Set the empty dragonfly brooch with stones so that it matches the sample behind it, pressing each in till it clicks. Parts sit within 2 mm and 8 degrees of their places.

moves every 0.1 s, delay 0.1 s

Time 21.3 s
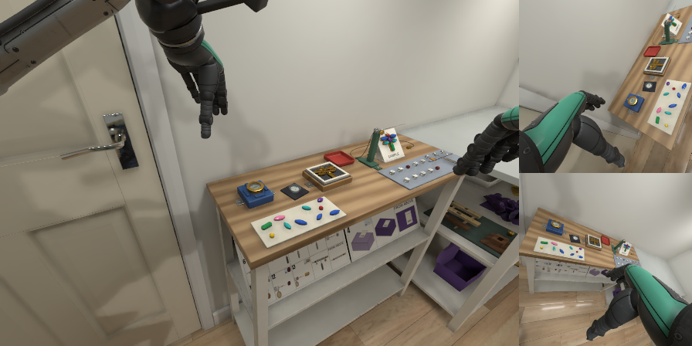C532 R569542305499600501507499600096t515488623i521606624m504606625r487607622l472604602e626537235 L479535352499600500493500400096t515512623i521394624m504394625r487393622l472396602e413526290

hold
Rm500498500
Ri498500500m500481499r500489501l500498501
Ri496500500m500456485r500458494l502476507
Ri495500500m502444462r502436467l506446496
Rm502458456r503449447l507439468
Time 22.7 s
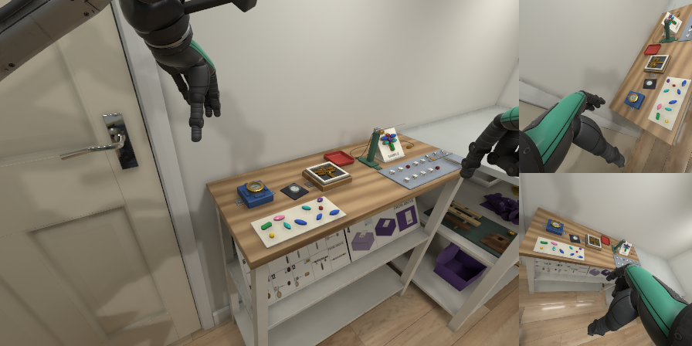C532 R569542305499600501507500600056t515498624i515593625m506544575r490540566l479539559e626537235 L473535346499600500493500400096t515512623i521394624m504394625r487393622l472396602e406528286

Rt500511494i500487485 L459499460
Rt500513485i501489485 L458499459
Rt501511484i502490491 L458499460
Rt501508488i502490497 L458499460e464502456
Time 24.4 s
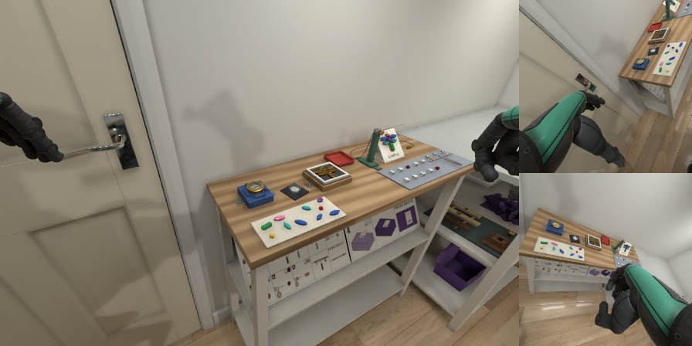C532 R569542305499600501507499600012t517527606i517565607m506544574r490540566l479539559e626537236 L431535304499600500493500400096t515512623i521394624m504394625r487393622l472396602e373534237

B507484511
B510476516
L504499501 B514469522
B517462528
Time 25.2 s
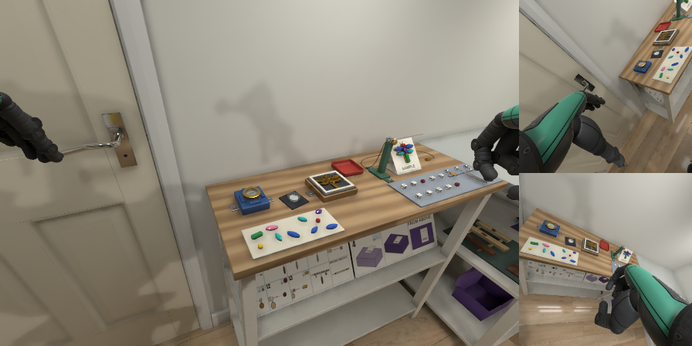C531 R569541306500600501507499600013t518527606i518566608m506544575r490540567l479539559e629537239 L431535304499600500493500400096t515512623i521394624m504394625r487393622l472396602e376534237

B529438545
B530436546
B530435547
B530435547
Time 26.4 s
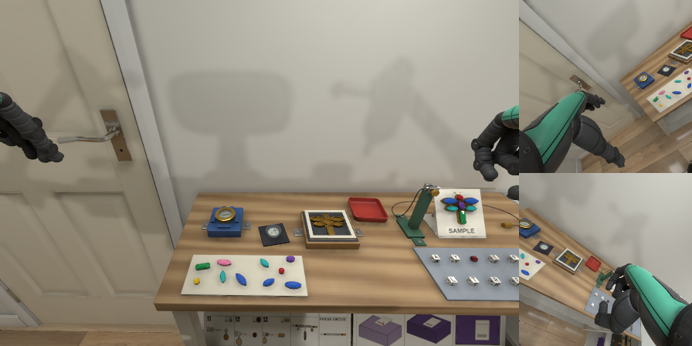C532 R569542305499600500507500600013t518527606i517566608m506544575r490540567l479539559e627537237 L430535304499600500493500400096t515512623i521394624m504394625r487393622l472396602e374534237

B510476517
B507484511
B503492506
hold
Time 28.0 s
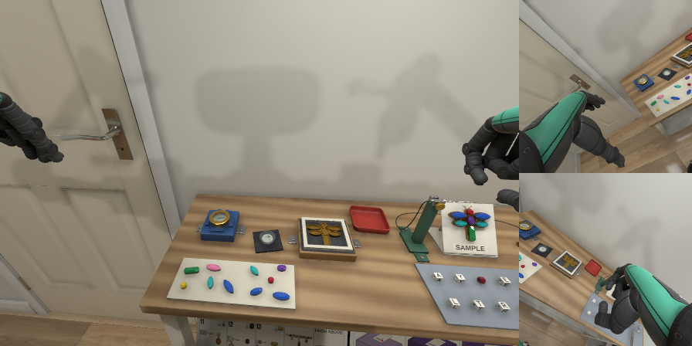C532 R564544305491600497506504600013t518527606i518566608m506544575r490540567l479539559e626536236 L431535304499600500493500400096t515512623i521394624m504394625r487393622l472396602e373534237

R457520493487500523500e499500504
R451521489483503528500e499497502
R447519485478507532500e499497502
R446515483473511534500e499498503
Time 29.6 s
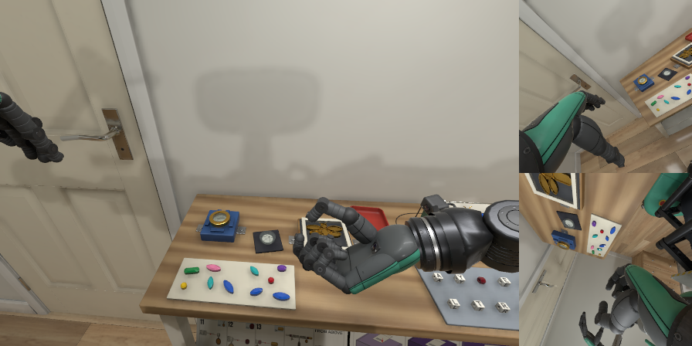C531 R514560312414472543460589479013t518527606i518566608m506544575r490540566l479539559e625533240 L431535304499600500493500400096t515512623i521394624m504394625r487393622l472396602e373534237

R509514510484512505500e500499499
R505508506491507502500e500500500
Re500499500
R500501499500501500500
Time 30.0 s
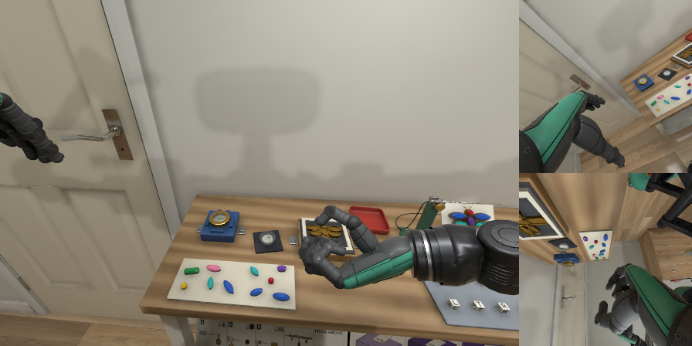C531 R518567318427479565447578466013t518527606i518566608m506544575r490540566l479539559e625533239 L431535304499600500493500400096t515512623i521394624m504394625r487393622l472396602e373534237

hold
R500500500
hold
R500498502499501501500
R499494508497504503500
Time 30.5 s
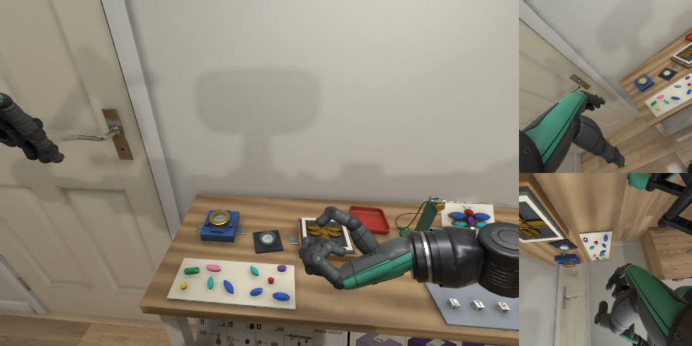C531 R518566318427478565447578467013t518527606i518566608m506544575r490540566l479539559e625533239 L431535304499600500493500400096t515512623i521394624m504394625r487393622l472396602e373534237

R498490515495508506500
R497486522492513509500
R497483529489517512500
R497481533486520515500
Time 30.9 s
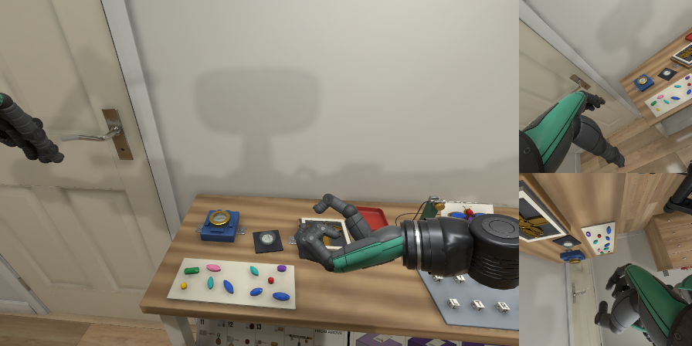C531 R518562326440478577435569468013t518527606i518566608m506544575r490540566l479539559e623532244 L431535304499600500493500400096t515512623i521394624m504394625r487393622l472396602e373534237

R498482535482522518500
R500485535478525521500e491511521
R501490533474527523500e489516523
R501499528470527523500e487520524
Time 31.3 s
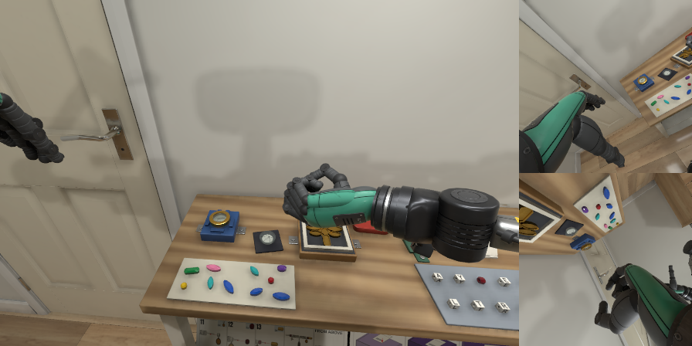C532 R518556340469488594413544477013t518527606i518566608m506544575r490540566l479539559e620534251 L431535304499600500493500400096t515512623i521394624m504394625r487393622l472396602e373534237

R500509522466527522500e484523525
R499522513462526519500e480527526
R495533501459523515500e478530525
R491539488456518511500e476533522
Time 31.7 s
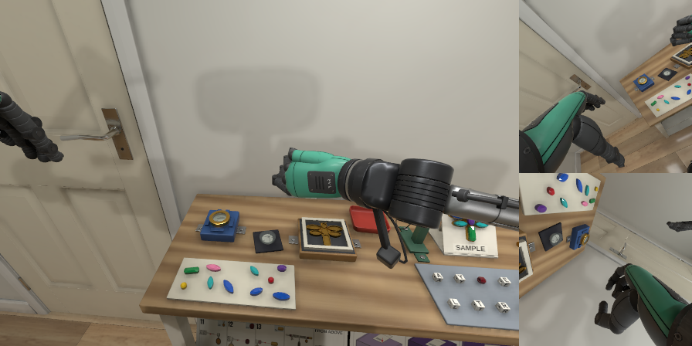C532 R520561349504533594400508502013t518527606i518566608m506544575r490540566l479539559e614543262 L431535304499600500493500400096t515512623i521394624m504394625r487393622l472396602e373534237

R487539476456511508500e475534518
R484535466457505506500e476534514
R484529460460501505500e477532511
R485519459464497505500e478529507
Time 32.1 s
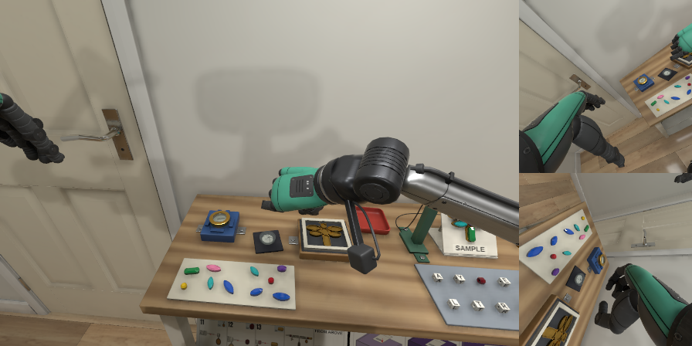C532 R514581336510587548401502517013t518527606i518566608m506544575r490540566l479539559e601561270 L431535304499600500493500400096t515512623i521394624m504394625r487393622l472396602e373534237

R488511461469494505500e481525504
R492505467475493504500e484521502
R495502475481494503500e487516501
R497500484488496502500e491509501
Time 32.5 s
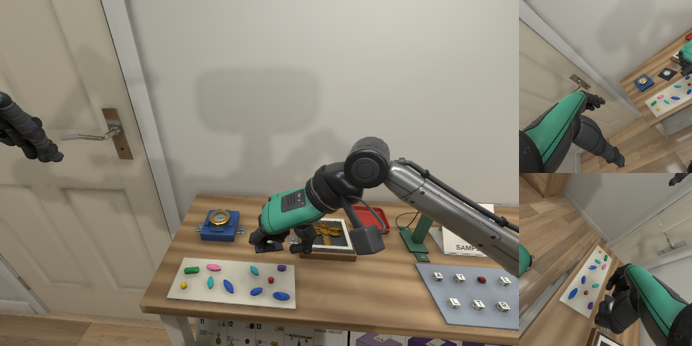C532 R510586321502599511400501509013t518527606i518566608m506544575r490540566l479539559e596568271 L431535304499600500493500400096t515512623i521394624m504394625r487393622l472396602e373534237

R498499492494498501500e496504500
R499500497
hold
hold
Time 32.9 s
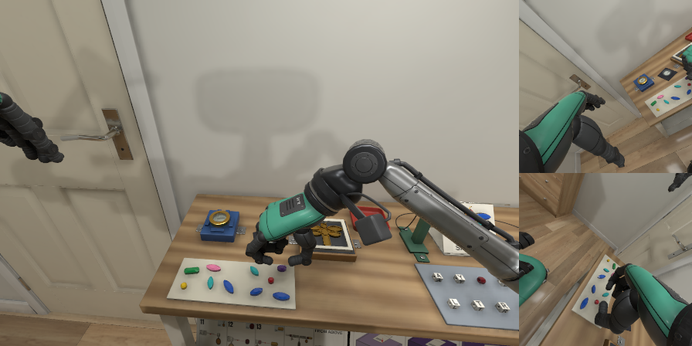C531 R509586316500600500400500505013t518527606i518566608m506544575r490540566l479539559e593571271 L431535304499600500493500400096t515512623i521394624m504394625r487393622l472396602e373534237

R500518502500499500500
R499536502500498499500
R499540502500498499500
R499530502501498500500
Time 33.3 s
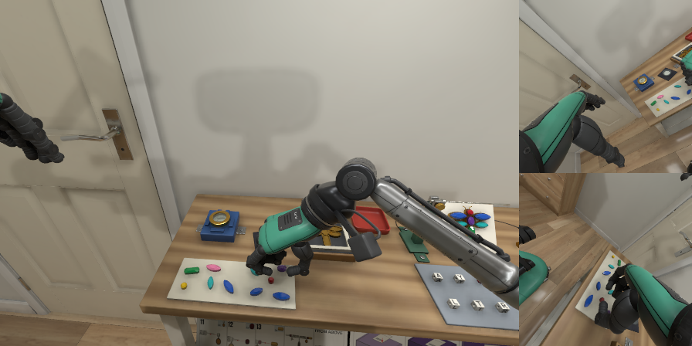C532 R508598317501600500400501503013t518527606i518566608m506544575r490540566l479539559e593575269 L431535304499600500493500400096t515512623i521394624m504394625r487393622l472396602e373534237

R500517501
hold
hold
hold
hold
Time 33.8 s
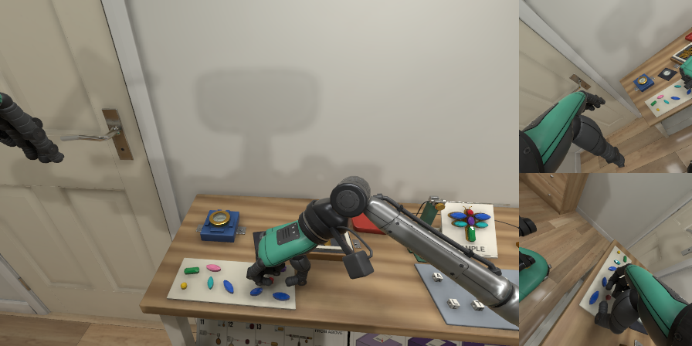C532 R508602317500600500400500501013t518527606i518566608m506544575r490540566l479539559e593577268 L431535304499600500493500400096t515512623i521394624m504394625r487393622l472396602e373534237

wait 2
R500500501
R500501503
R500501505
R500502505
R499503504
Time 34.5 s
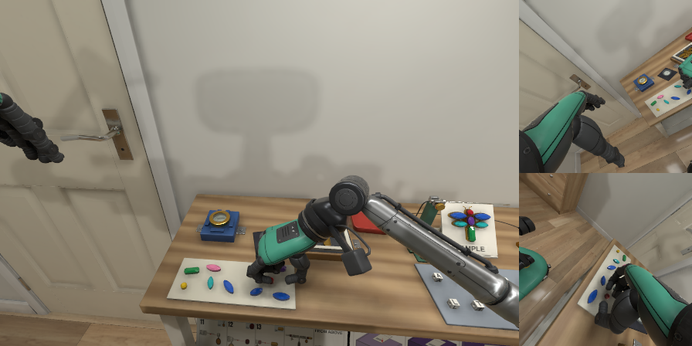C532 R508603319500600500400500501013t518527606i518566608m506544575r490540566l479539559e592577268 L431535304499600500493500400096t515512623i521394624m504394625r487393622l472396602e373534237

R498504503
R498504502
R498504502
R497504502
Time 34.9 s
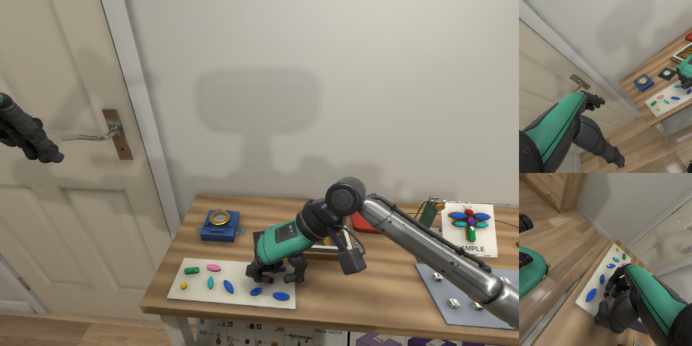C532 R507605320501600500400501502013t518527606i518566608m506544575r490540566l479539559e591577269 L431535304499600500493500400096t515512623i521394624m504394625r487393622l472396602e373534237

R497505502
R498505502
R498504503
R498504503
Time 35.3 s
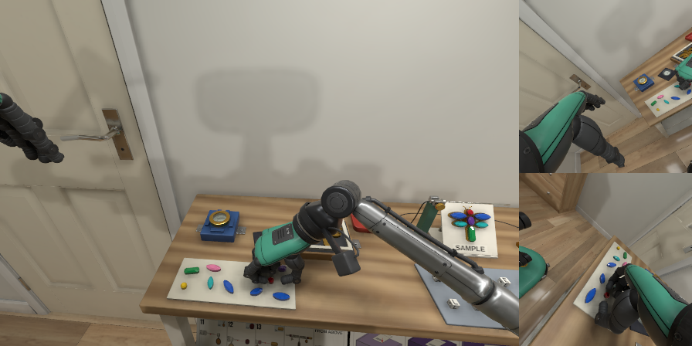C532 R506607321500600500400500501013t518527606i518566608m506544575r490540566l479539559e590578269 L431535304499600500493500400096t515512623i521394624m504394625r487393622l472396602e373534237

R498504502
R497504502
R497504502
R501499499
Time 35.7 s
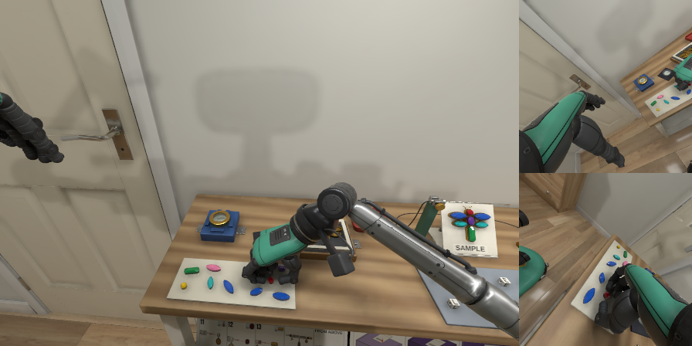C531 R505608322500600500400500501012t518527606i518565607m506544575r490540566l479539559e589578270 L431535304499600500493500400096t515512623i521394624m504394625r487393622l472396602e373534237

Ri499502501
hold
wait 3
R500498501
R499497501t500502500i500498500
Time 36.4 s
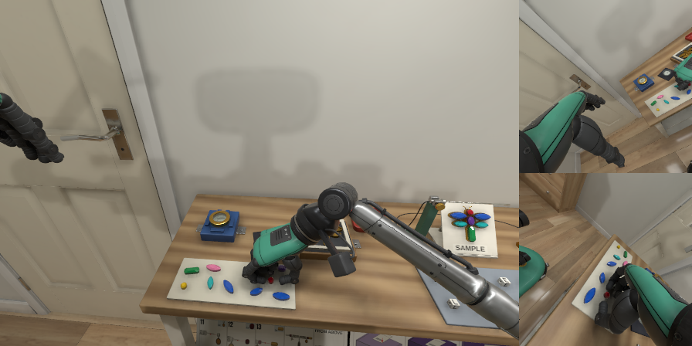C532 R506608322500600500400500502013t518527606i517567607m506544575r490540566l479539559e589578269 L431535304499600500493500400096t515512623i521394624m504394625r487393622l472396602e373534237

Rt500505500i501495500
hold
Ri501495500
Ri500495500
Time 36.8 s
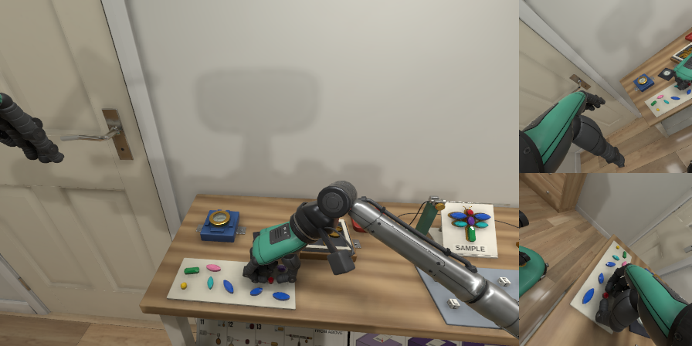C532 R505607322500600500400500502007t518531606i518563608m506544575r490540566l479539559e589578270 L431535304499600500493500400096t515512623i521394624m504394625r487393622l472396602e373534237

Rt500501500i500495500
Rt500502500i500495500
Rt500503500i501495500
Rt500503500i501495500
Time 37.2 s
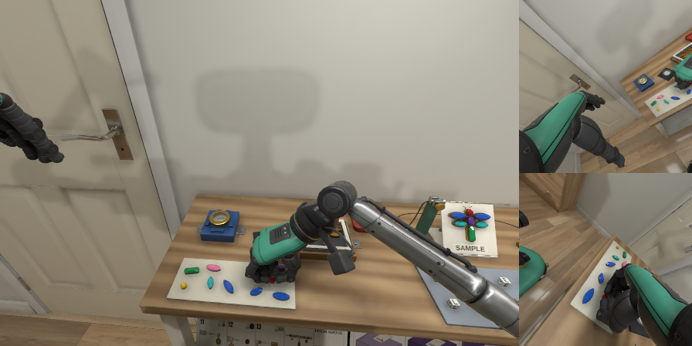C532 R505607322500600500400500502002t518534606i518557608m506544575r490540566l479539559e589578270 L431535304499600500493500400096t515512623i521394624m504394625r487393622l472396602e373534237

Rt500499500i500499499
Rt500502499i500497498m500500498r500500499l500500499
Rt500503498i500496497m500500497r500500497l500500497
Rt501504498i501496498m500500497l501500497
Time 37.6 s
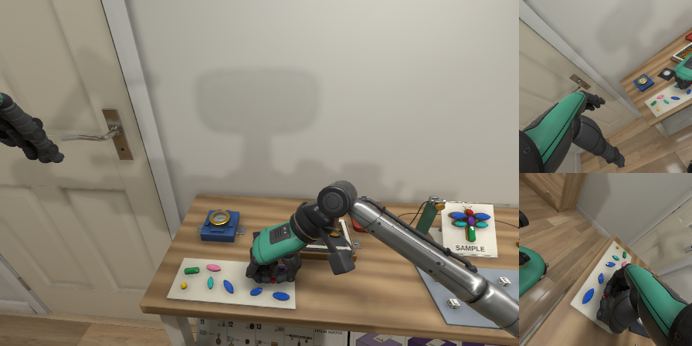C532 R505607322500600500400500502002t518533606i519556608m506544574r490540565l479539559e589578270 L431535304499600500493500400096t515512623i521394624m504394625r487393622l472396602e373534237

R500497500m500500497r500500497
R502492502t500504498m500500497r500500497l501501498
R508486509m500500497l500500498
R517483517500501500500
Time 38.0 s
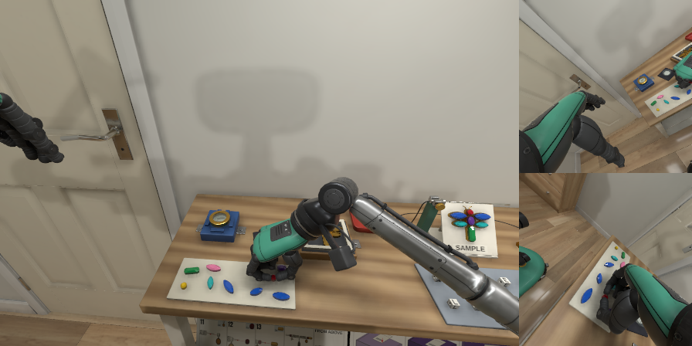C532 R507604324500600500400500502001t518534606i519556608m506544569r490540561l479539555e589577271 L431535304499600500493500400096t515512623i521394624m504394625r487393622l472396602e373534237

R529484529499502500500m500500497r500501497l500501498
R538487540500503500500
R543492544500503500500
R543495544500503500500m500501498r500501499l500501499
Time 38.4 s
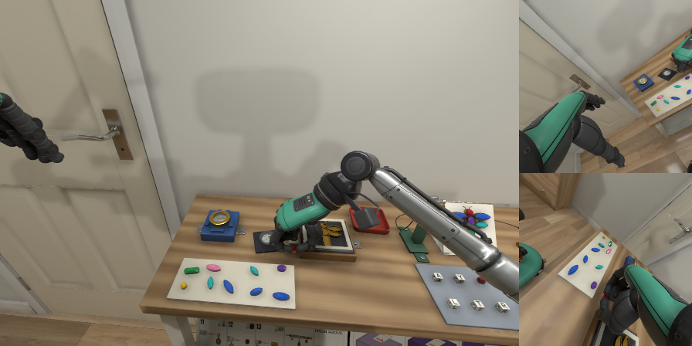C531 R519599336500600500400500505001t518534606i519556608m506544567r490541559l479540553e590573273 L431535304499600500493500400096t515512623i521394624m504394625r487393622l472396602e373534237

R539498540500503500500
R533500534501503499500
R523502524501502499500m500500499r499501499
R513503514
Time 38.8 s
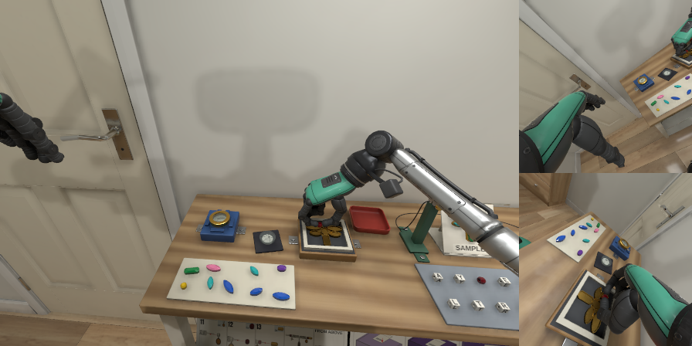C532 R535598352500600500400500509002t518534606i519556608m506545565r490542558l478541552e587567277 L431535304499600500493500400096t515512623i521394624m504394625r487393622l472396602e373534237

R506503506
hold
hold
hold
hold
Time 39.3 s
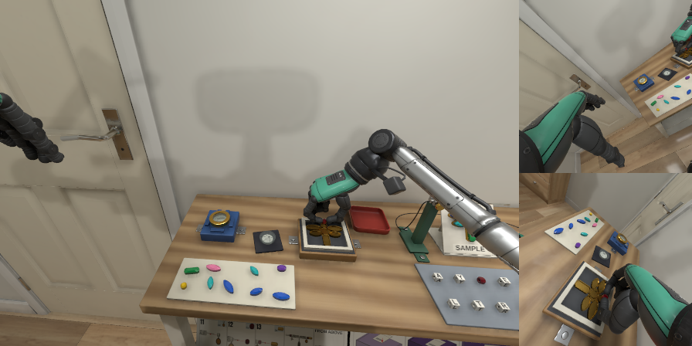C532 R537599355500600500400500509002t518534606i519556608m506545564r490542558l478541552e586566278 L431535304499600500493500400096t515512623i521394624m504394625r487393622l472396602e373534237

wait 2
R501501499
R501503499
R500504499
R500504499
hold
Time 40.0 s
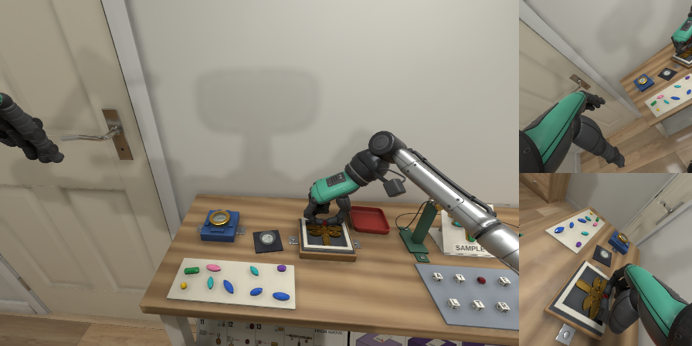C532 R537600355500600500400500509002t518534606i519556608m506545564r490542558l478541552e586566278 L431535304499600500493500400096t515512623i521394624m504394625r487393622l472396602e373534237

R500502500t500503498i500497498
Rt500501500i500499500
Rt500499500i500501500
Rt500498500i500501500
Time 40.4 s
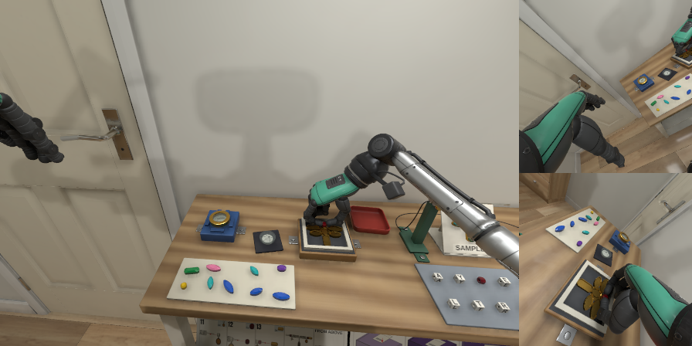C532 R537602354500600500400500509002t518534606i519556608m506545564r490542558l478541552e586567278 L431535304499600500493500400096t515512623i521394624m504394625r487393622l472396602e373534237

Rt500497501i500503500
Rt500498500i500505500m500499502r500500502l500500502
Rt500501500m500499505r500500503l500500503
Ri499502500m500500506r500500504l501498505
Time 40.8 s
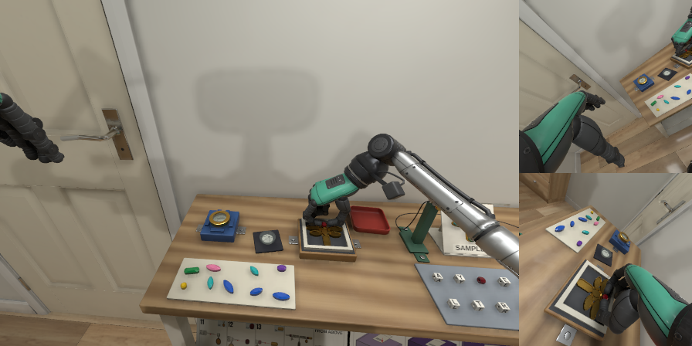C532 R537602354500600500400500509006t518531607i519560608m506544565r490542559l478541553e586567278 L431535304499600500493500400096t515512623i521394624m504394625r487393622l472396602e373534237

R500499500t500501500m500500506r500500503l501498504
R500496500m500500505
R500493501t500503500i500497500m500500504r500498504l500499503
Rt500505500i501494500l500500502
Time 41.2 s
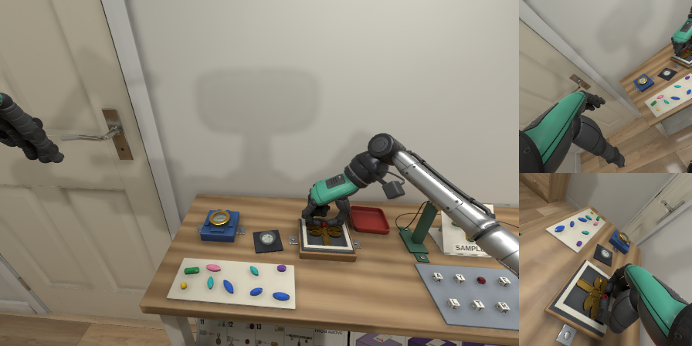C532 R537601354500600500400500509005t518533607i518562608m506543572r490542562l479539558e586566278 L431535304499600500493500400096t515512623i521394624m504394625r487393622l472396602e373534237

R500498500
Ri501494500
Ri501494499
Rt500501500
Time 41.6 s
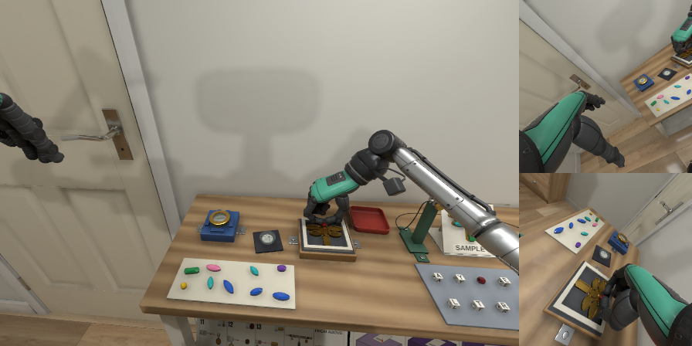C532 R537600355500600500400500509000t518537607i519556609m506544574r490540566l478539560e586566278 L431535304499600500493500400096t515512623i521394624m504394625r487393622l472396602e373534237

Rt500502500
Rt500504500
R500500500t500505500
R500504500t500501499
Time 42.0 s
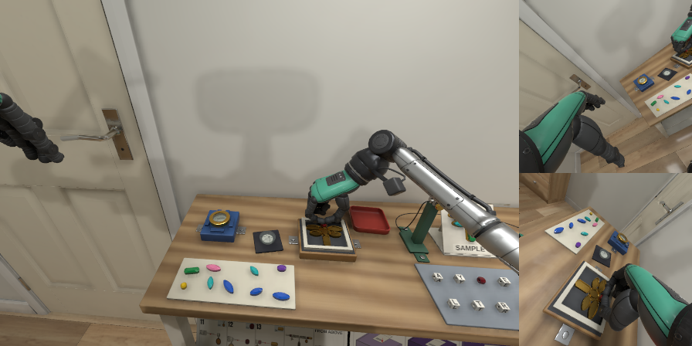C532 R537600355500600500400500509000t518540607i519552608m506544574r490540566l478539560e586566278 L431535304499600500493500400096t515512623i521394624m504394625r487393622l472396602e373534237

R500509499t500502498i500497498m500500498r500500498l501500498
R500512499m500500497r500500497l501500497
R500515499t501504498i501495498m500500497
Rm500500497r500500497l501500497
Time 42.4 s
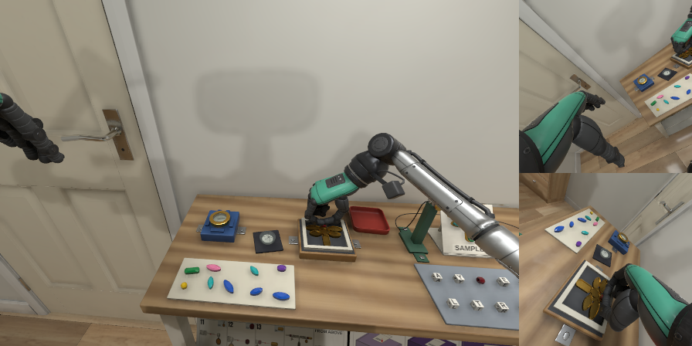C531 R537601355500600501400500509000t517540605i519551606m506544572r490540564l479539557e586567279 L431535304499600500493500400096t515512623i521394624m504394625r487393622l472396602e373534238

Rt501504500m500500497r500500497
Ri500497500m500500497l500500498
Rm500500497r500501497l500501498
R501511499l500500498
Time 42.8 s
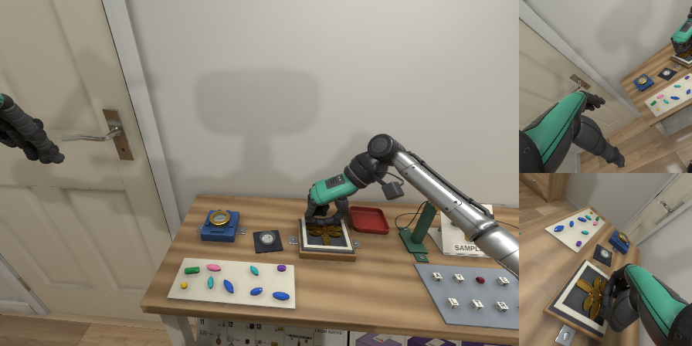C531 R537601355500600501400500509000t517539604i520550606m506544568r490540560l479539554e586567279 L431535304499600500493500400096t515512623i521394624m504394625r487393622l472396602e373534238

R501502500t501501501i499501501m500499500r500501500l501500500
R499494500499502500500t501495502i499508502m500499503r500500504l501499502
R493492494500511500500t501491503i498512502m500498505l500500506e513502492
R486493485500522500500t500491501i498511501l500500505
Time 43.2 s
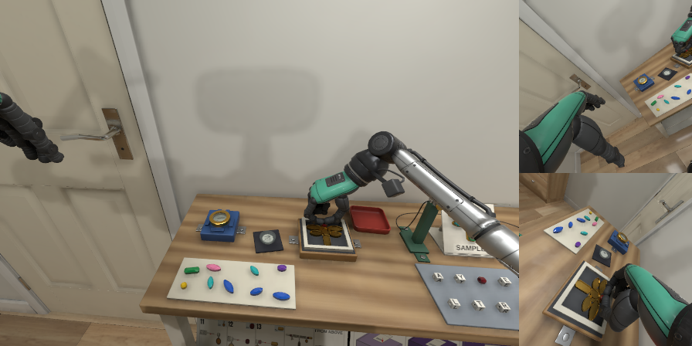C532 R537600354500600500401500512000t517537606i519555607m506543569r490540561l479539555e586566278 L431535304499600500493500400096t515512623i521394624m504394625r487393622l472396602e373534237

R478496475500532500500i499506500m500500502r500500502
R472497469500540500500m500501502r500500502
R469497467500543501500r500500502
R468497467500544501500r500500502
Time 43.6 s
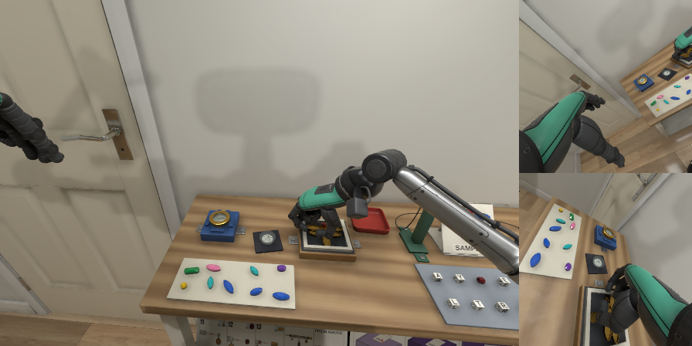C531 R527598344501600500419501558008t517530606i518563608m506543573r490540564l479539559e596571269 L431535304499600500493500400096t515512623i521394624m504394625r487393622l472396602e373534237

R467498467500544500500m500501501
R468498468501544500500
R471499471501540501500
R476501476500535500500
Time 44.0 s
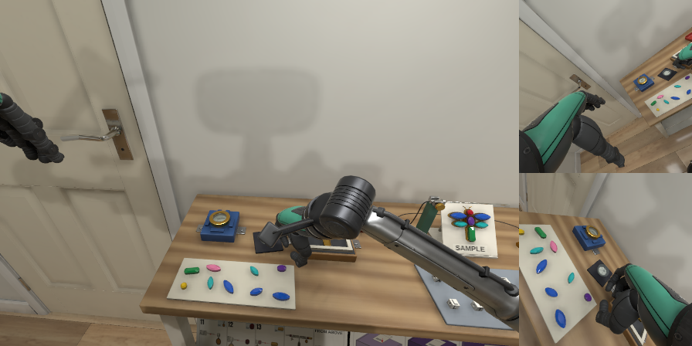C531 R512598329499600501476499597009t517530606i518563608m507543574r490540566l479539559e591578268 L431535304499600500493500400096t515512623i521394624m504394625r487393622l472396602e373534237

R484503483499525499500
R490505490499515499500
R495504495
R499501498500502500500
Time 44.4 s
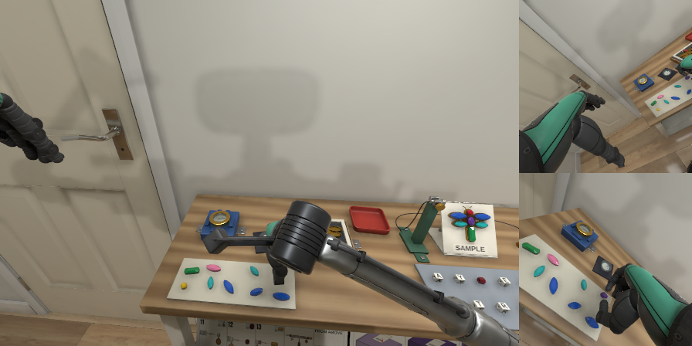C531 R508599324500600500501500600009t517530606i518563608m507543574r490540566l479539559e583581271 L431535304499600500493500400096t515512623i521394624m504394625r487393622l472396602e373534237

hold
R500500500
hold
hold
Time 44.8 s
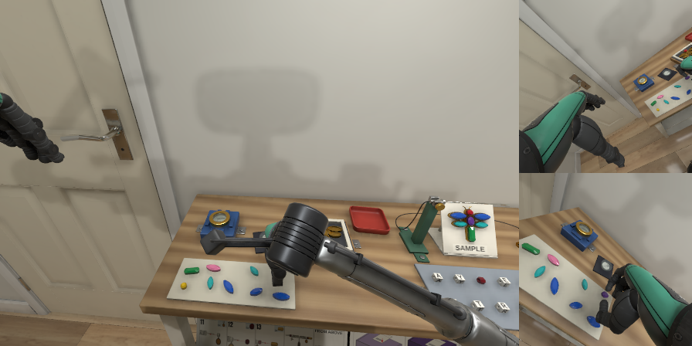C531 R507599324500600500502500600009t517530606i518563608m507543574r490540566l479539559e583581271 L431535304499600500493500400096t515512623i521394624m504394625r487393622l472396602e373534237

hold
R504501504500506500500
R508503509500511500500
R509506510500508500500
R508509509
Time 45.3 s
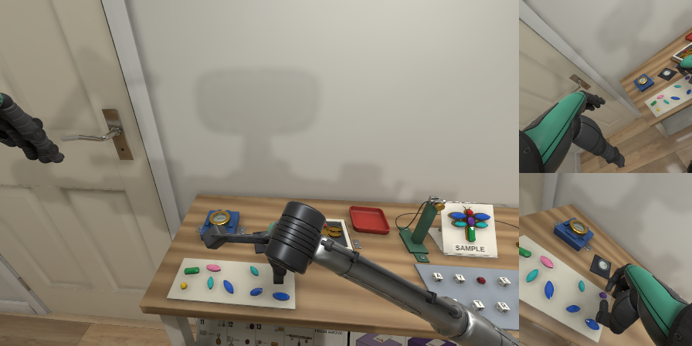C531 R509600326500600500509500600009t517530606i518563608m507543574r490540566l479539559e582582271 L431535304499600500493500400096t515512623i521394624m504394625r487393622l472396602e373534237

R505511505
R502512501
R501511500
R500510500e502500499
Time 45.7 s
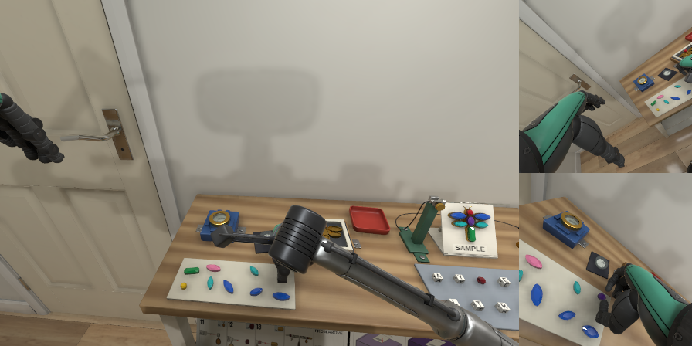C531 R511604328500600500512500599009t517530606i518563608m506543574r490540566l479539559e583583270 L431535304499600500493500400096t515512623i521394624m504394625r487393622l472396602e373534237

R500507500
Rt500503500i500497500
R500501500t500505500i500495500
hold
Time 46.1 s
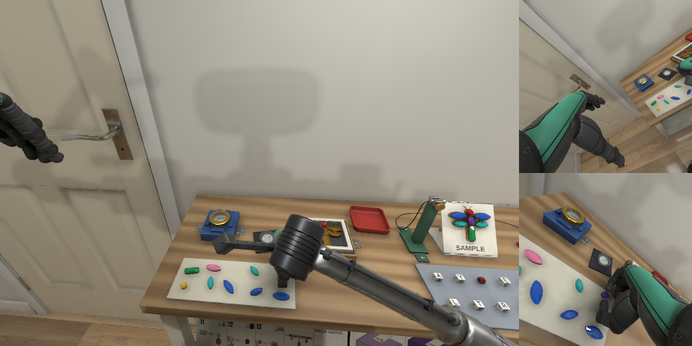C532 R511607328500600500512500599007t517531607i518562608m507543574r490540566l479539559e584583269 L431535304499600500493500400096t515512623i521394624m504394625r487393622l472396602e373534237

Ri500495500
Rt500501500i500499500
Rt500499499i500498499
R500499499t501501498i501497498m500500497r500500497l500500497
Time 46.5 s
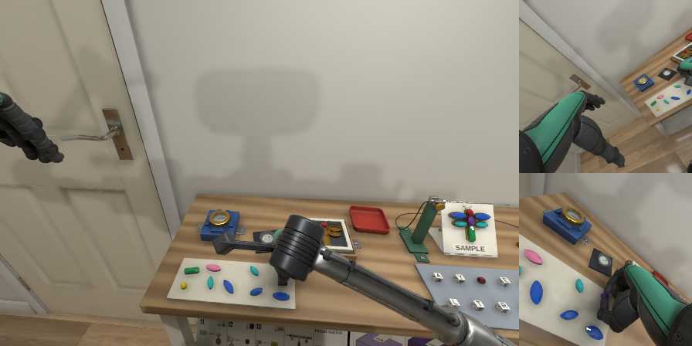C532 R511608328500600500512500599002t517534607i518559608m507543574r490540566l479539559e584583269 L431535304499600500493500400096t515512623i521394624m504394625r487393622l472396602e373534237

R500496499
R501492501500498500500t501503499i501496499m500500497r500500497l501500497
R506487505500490500500t500503499m500500497r500500497l501501498
R512483510499480500500m500500497l501501498
